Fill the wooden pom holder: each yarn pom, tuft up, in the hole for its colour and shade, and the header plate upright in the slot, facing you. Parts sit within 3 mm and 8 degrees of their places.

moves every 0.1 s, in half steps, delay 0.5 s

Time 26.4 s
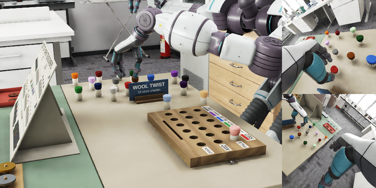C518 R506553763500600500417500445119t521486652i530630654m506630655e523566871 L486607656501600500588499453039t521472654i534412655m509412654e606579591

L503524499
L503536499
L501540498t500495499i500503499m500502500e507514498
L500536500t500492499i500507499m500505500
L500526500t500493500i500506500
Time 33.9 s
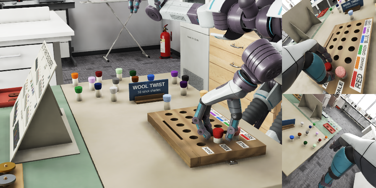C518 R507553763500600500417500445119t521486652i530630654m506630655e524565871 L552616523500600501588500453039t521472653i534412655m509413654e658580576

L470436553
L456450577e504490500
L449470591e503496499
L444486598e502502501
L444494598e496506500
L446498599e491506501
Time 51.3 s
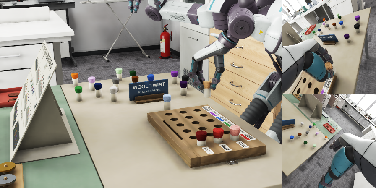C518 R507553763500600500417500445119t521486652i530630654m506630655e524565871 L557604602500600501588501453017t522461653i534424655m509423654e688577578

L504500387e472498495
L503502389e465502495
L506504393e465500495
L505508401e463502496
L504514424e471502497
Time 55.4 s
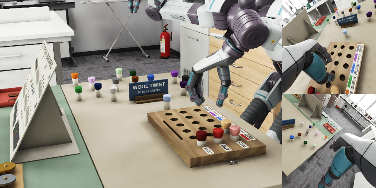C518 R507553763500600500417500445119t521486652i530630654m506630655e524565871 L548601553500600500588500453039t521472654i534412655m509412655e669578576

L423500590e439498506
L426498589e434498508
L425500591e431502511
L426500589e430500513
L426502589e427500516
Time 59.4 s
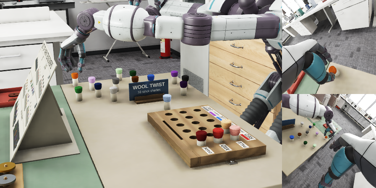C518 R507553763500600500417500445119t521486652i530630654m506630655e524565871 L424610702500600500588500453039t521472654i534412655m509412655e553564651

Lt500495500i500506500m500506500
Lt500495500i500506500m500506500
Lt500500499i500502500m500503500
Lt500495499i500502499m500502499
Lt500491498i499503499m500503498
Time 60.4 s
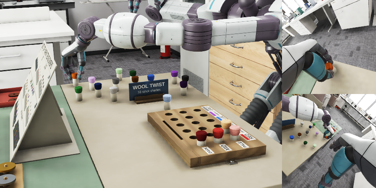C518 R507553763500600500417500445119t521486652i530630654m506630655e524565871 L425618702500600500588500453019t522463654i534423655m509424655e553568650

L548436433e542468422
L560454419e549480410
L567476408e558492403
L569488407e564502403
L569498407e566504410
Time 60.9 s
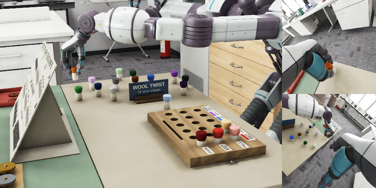C518 R506553763500600500417500445119t521486652i530630654m506630655e524565871 L426609700500600500588500453017t522461653i534423654m509424655e554563648

L569500407e568506415
Re498498499 L569498407e570506422
L572504406e573512426
L570500405e575508431
L570502405e573510436
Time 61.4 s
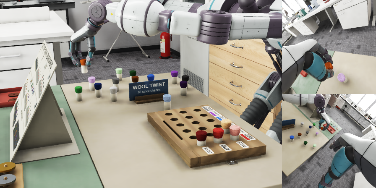C518 R507553763500600500417500445119t521486652i530630654m506630655e524565871 L441598680499600500588501453016t521461653i534423655m509424655e568558625

L569502407e577510440
L569502407e578510445
L570500405e578510449
L570502405e574512454
L569500407e575510459
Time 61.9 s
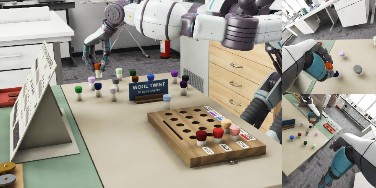C518 R507553763500600500417500445119t521486652i530630654m506630655e524565871 L458598657499600500588501453016t521461653i534423655m509424655e586560605

L569502407e573510462
L569500407e576508466
L569502407e575508469
L567500406e571506474
L569500407e567508477
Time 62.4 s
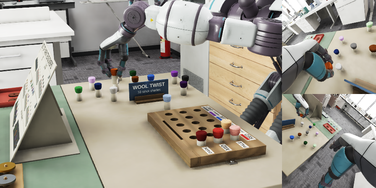C518 R507553763500600500417500445119t521486652i530630654m506630655e524565871 L476598633499600500588501453016t521461653i534423655m509424655e606562591

L569500407e568508480
L569502407e563508482
L567500406e560502485
L569500409e561504488
L569498409e556504490
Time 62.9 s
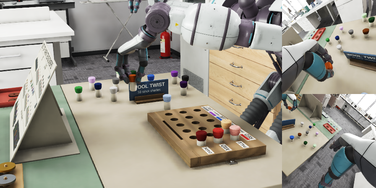C518 R507553763500600500417500445119t521486652i530630654m506630655e524565871 L493598609499600500588501453016t521461653i534423655m509424655e626565582

L569500407e550506492
L567500406e550500494
L569502409
L569502409
L569500409
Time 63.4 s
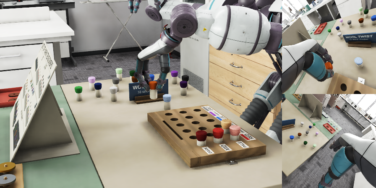C518 R507553763500600500417500445119t521486652i530630654m506630655e524565871 L511598585499600500588501453016t521461653i534423655m509424655e643567577

L569504407e533496498
L569508409
L564516414
L556528423
L539536446
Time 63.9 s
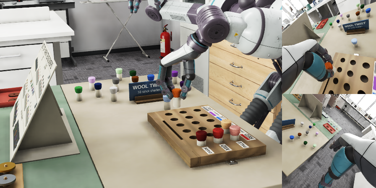C518 R507553763500600500417500445119t521486652i530630654m506630655e524565871 L529598561499600501588501453016t521461653i534423655m509424655e655568576

L520540471
L506528491
L501510498
hold
hold
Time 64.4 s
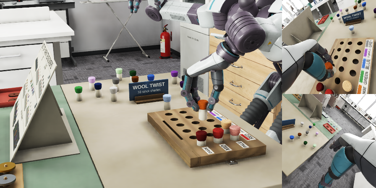C518 R507552763500600500417500445119t521486652i530630654m506630655e524565871 L547603537499600501588501453016t521461653i534423655m509424655e663570575

L501506498
L501512496e504498501
L501518498e504496500
L500518500e503500499
L502524501
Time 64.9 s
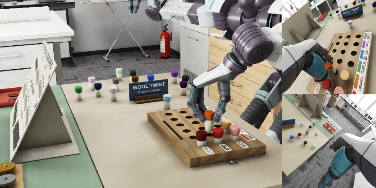C518 R507553763500600500417500445119t521486652i530630654m506630655e524565871 L548607535500600501588500453016t521461653i534423655m509424655e663571575

L500522500t500492498i499505499m500504498
L501526498t500497500i500502500m500501500
L501526498t500501500i500499500m500499500
L500516500
Li500499500m500499500
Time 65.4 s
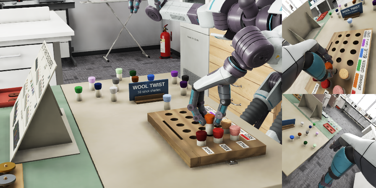C518 R507553763500600500417500445119t521486652i530630654m506630655e523566871 L549610535500600501588500453016t521461653i534423655m509424655e664571575

Lt500501500i500499500m500499500
Lt500503500i500496500m500496500
Lt500507500i500493500m500492500
Lt500509500i500491500m500490500
hold
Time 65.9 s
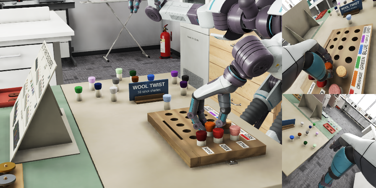C518 R507553763500600500417500445119t521486652i530630654m506630655e523566871 L548616535500600501588500453019t521462654i534422655m509423655e664574575

hold
Lt500501500
hold
L500486500
L500460500
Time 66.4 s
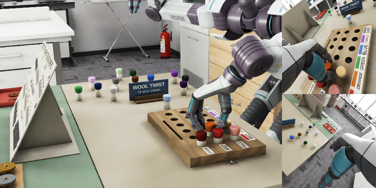C518 R507553763500600500417500445119t521486652i530630654m506630655e523566871 L548616535500600501588500453032t521468653i534416655m509416655e665574575

L493438519
L481432548
L469446578e506478500
L462464597e506484500
L458482606e502494501
L457492608e500498500
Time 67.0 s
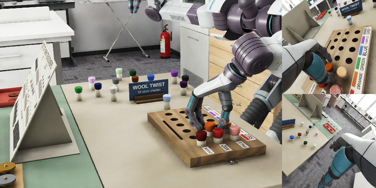C518 R507553763500600500417500445119t521486652i530630654m506630655e523566871 L549613535500600501588500453040t521472653i534412655m509412655e664573575

Re498502499 L457496608e494498500
L457500608e489500500
L455498609e480500501
L456502610e474500500
L456500610e470498501
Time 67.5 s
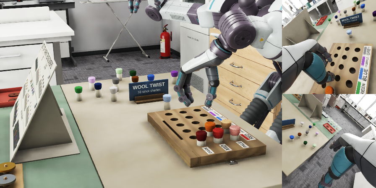C518 R507553763500600500417500445119t521486652i530630654m506630655e524565871 L541601554500600500588500453040t521472653i534412655m509412655e665569575

L456500610e467498502
L456500610e458496503
L456502610e455496504
L458502610e448496505
L456498610e443494508
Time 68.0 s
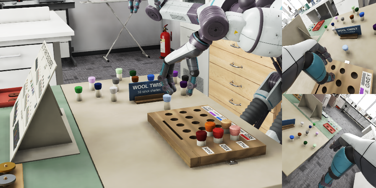C518 R507552763500600500417500445119t521486652i530630654m506630655e524565871 L530600582500600500588500453040t521472653i534412655m509412655e661568575

L456500610e438494510
L456498610e437492512
L458500610e434490515
L457500608e431490518
L456500610e427492521
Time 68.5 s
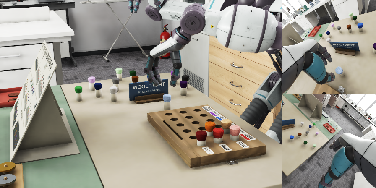C518 R507552763500600500417500445119t521486652i530630654m506630655e524565871 L519601610500600500588500453040t521472653i534412655m509412655e650567576

L456500610e423488525
L458502610e422490529
L456504610e420490533
L458512606e421494535
L461518599e428498536
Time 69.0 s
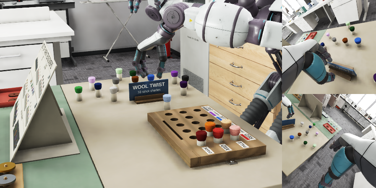C518 R507552763500600500417500445119t521486652i530630654m506630655e524565871 L508601638500600500588500453040t521472653i534412655m509412655e633564580

L469526578e446506528
L481534553
L492530527
hold
hold
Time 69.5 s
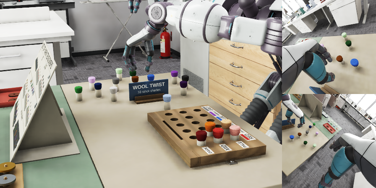C518 R507553763500600500417500445119t521486652i530630654m506630655e524565871 L497602666500600500588500453040t521472653i534412655m509412655e612562588

L500500500
hold
hold
L498512499
L499524502
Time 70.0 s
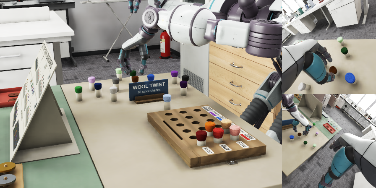C518 R507553763500600500417500445119t521486652i530630654m506630655e524565871 L492608679500600500588500453040t521472653i534412655m509412655e603564593

L499536502
L500538500t500497500i500502500m500503500
L501536498t500494500i500506500m500506500
L500528500t500494500e500510500
L500514500t500494500i500506500m500506500e500502500
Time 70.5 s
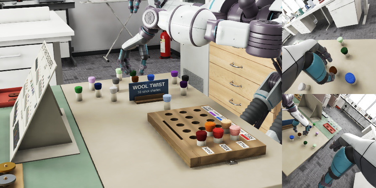C518 R507553763500600500417500445119t521486652i530630654m506630655e524565871 L492610679500600500588500453040t521472653i534412655m509412655e603565593

Lt500495500i500506500m500506500e500498500
Lt500495500i500506500m500506500
Lt500495500i500506500m500506500
Lt500495500i500506500m500506500
Lt500500499i500506499m500501499
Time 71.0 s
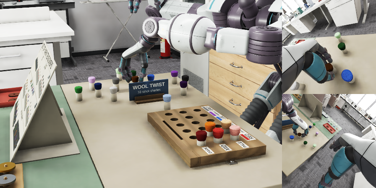C518 R507553763500600500417500445119t521486652i530630654m506630655e524565871 L492617679500600500588500453030t521467654i534417655m509417655e603569592

Lt500495498i499502499m500502498
L500496500t501491497i499502499m500503498
L500476500t501488497
L500450496t501491498
L505424483t501493499
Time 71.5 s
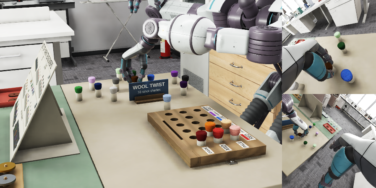C518 R507553763500600500417500445119t521486652i530630654m506630655e524565871 L492618679500600500588500453018t521462654i534424655m509424656e603569592

L512410464i499504499e524456488
L520416439e540460479
L524432417e553472474
L529458400t500492498m500504498e561492471
L532474392t500491497i499505498m500505498e568500469
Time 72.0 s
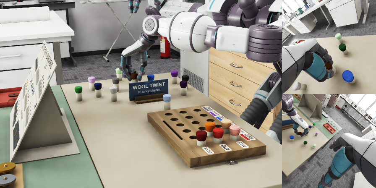C518 R507553763500600500417500445119t521486652i530630654m506630655e524565871 L492613679500600500588500453016t522461653i534424655m509424655e603567592

L533490390t500490497e570510470
L533496390e569510473
Re495504496 L533500390e565512476
L534500389e562514479
L534502389e559512482
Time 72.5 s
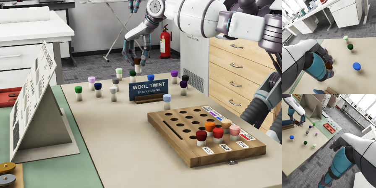C518 R507552763500600500417500445119t521486652i530630654m506630655e524565871 L497595662499600500588501453017t522461653i534425655m509424655e614559587

L531500390e555510485
L533500390e548508489
L533500390e547508491
L533498390e544504492
L534502389e537506493
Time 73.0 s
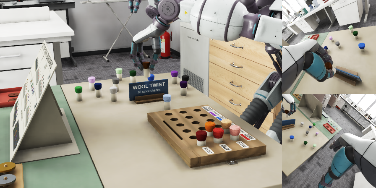C518 R507553763500600500417500445119t521486652i530630654m506630655e524565871 L506593634499600500588501453016t521461653i533425655m509424655e632562580

L534502389e530506495
L532498388e529504497
L533500390e520502497
L535502391e516502498
L533500390e515502500
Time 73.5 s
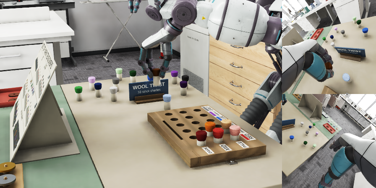C518 R507552763500600500417500445119t521486652i530630654m506630655e524565871 L514593605499600501588501453016t521461653i533425655m509424655e645564577

L533500390e504502500
L531502390e502496501
L533504390
L533510390
L531518394
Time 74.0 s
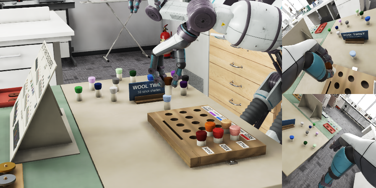C518 R507552763500600500417500445119t521486652i530630654m506630655e524565871 L522593577500600501588501453016t521461653i533425655m509424655e652566576

L527536405e481506503
L523550421e484506502
L514556449
L507552477
L500530494
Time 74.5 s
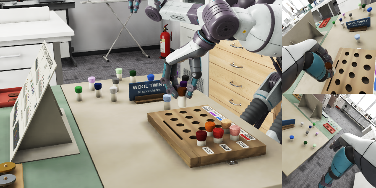C518 R507553763500600500417500445119t521486652i530630654m506630655e523566871 L531594548499600501588501453016t521461653i533425655m509424655e651566576

hold
L499498502
hold
L500502500
L499508502
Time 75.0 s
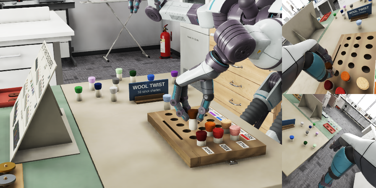C518 R507553763500600500417500445119t521486652i530630654m506630655e523566871 L536606531500600501588501453016t521461653i533425655m509424655e648569577

L500512504
L501516503
L500518500
L500522500
L500524500t501493498i500503499m500504499
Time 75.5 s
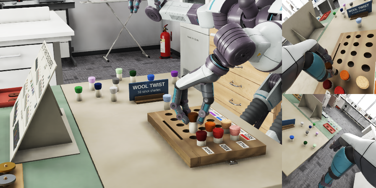C518 R507553763500600500417500445119t521486652i530630654m506630655e523566871 L536607531500600500588500453016t521461653i533425655m509424655e648570577

L500526500t500498500i500501500m500501500
L500526500t500501500i500499500m500499500
L500518500
Lt500501500i500499500m500499500
Li500499500m500499500
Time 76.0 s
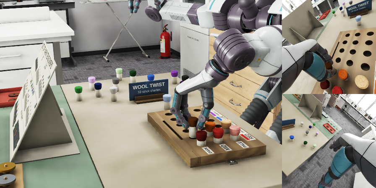C518 R507553763500600500417500445119t521486652i530630654m506630655e523566871 L536611532500600501588500453016t521461653i533425655m509424655e649572576

Lt500503500i500496500m500496500
Lt500507500i500492500m500492500
Lt500510500i500490500m500490500
Lt500507500
Lt500503500
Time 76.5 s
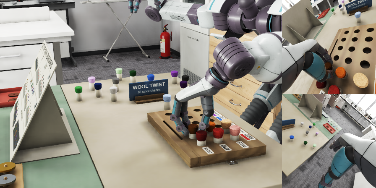C518 R507553763500600500417500445119t521486652i530630654m506630655e523566871 L536616531500600500588500453019t521463653i534424655m509423655e649574576

hold
hold
L500488500
L500466500
L495444513e500474500
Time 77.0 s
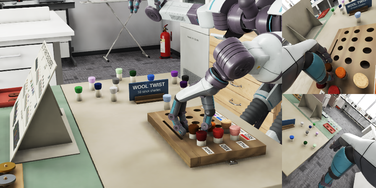C518 R507553763500600500417500445119t521486652i530630654m506630655e523566871 L536616532500600501588500453038t521472653i534414655m509413655e649574576

L486434540e507468498
L478440567
L469460589
L465478600
L462490606e509498499
L464496606e504498500
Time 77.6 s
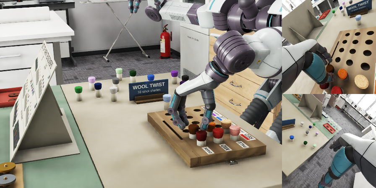C518 R507553763500600500417500445119t521486652i530630654m506630655e523566871 L536610532500600501588500453039t521472653i534413655m509412655e649572576

L463498608e500498500
L463500610e496498500
L462500607
L462500607
L463500608
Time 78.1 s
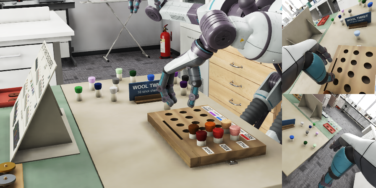C518 R507553763500600500417500445119t521486652i530630654m506630655e524565871 L528601554500600500588500453039t521472653i534413655m509412655e652569576

L464500606e473496504
L462500606e470492505
L462500607e463492507
L463502608e456496508
L463498608e453494509
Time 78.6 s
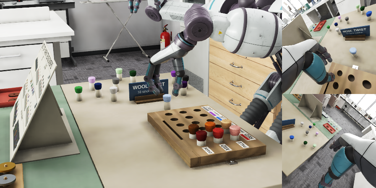C518 R507553763500600500417500445119t521486652i530630654m506630655e523565871 L519600582500600500588500453039t521472653i534413655m509412655e650568576

L464498606e452494511
L462500606e445492515
L463500608e444492516
L463502608e436492520
L462498607e437488522
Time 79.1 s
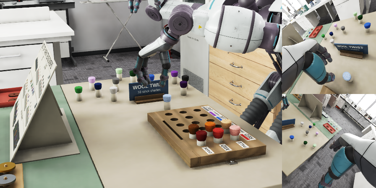C518 R507553763500600500417500445119t521486652i530630654m506630655e524565871 L509601610500600500588500453039t521472653i534413655m509412655e640567578

L462500607e434492525
L463498608e432488529
L466502607e428490534
L464498606e430488537
L463500608e428488540
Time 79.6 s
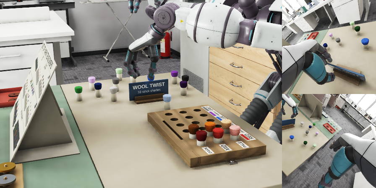C518 R507552763500600500417500445119t521486652i530630654m506630655e524565871 L500600637500600500588500453039t521472653i534413655m509412655e626564582

L462502607e427490544
L462500607e427488548
L462500606e431490550
L463500608e428488557
L465504609e429494560
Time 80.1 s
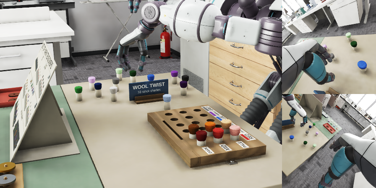C518 R507552763500600500417500445119t521486652i530630654m506630655e524565871 L491600665500600500588500453039t521472653i534413655m509412655e608561590

L465510604e433498561
L466518596e440504558
L473526580e452504550
L482534555
L490530530
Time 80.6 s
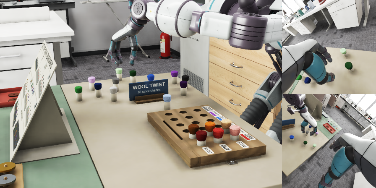C518 R507553763500600500417500445119t521486652i530630654m506630655e524565871 L481601693500600500588500453039t521472653i534413655m509412655e588558603

hold
hold
hold
L500500500
L500506500
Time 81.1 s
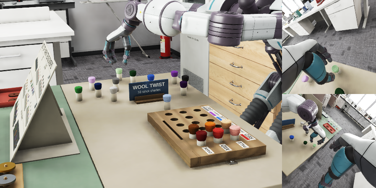C518 R506553763500600500417500445119t521486652i530630654m506630655e523565871 L473606715500600500588500453039t521472653i534413655m509412655e574559617

L502518501
L502530501
L502538501
L500538500t500495500i500503500m500504500
L500532500t500493500i500505500m500506500e501512498
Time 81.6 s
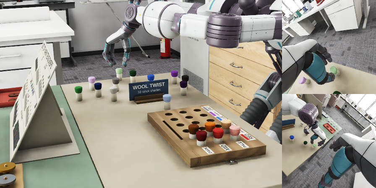C518 R507553763500600500417500445119t521486652i530630654m506630655e524565871 L473608716500600500588500453039t521472653i534413655m509412655e573560618

L500522500i500505500
Lt500495500i500505500m500506500
Lt500496500i500505500m500506500
Lt500496500i500505500m500506500
Lt500495500i500506500m500506500
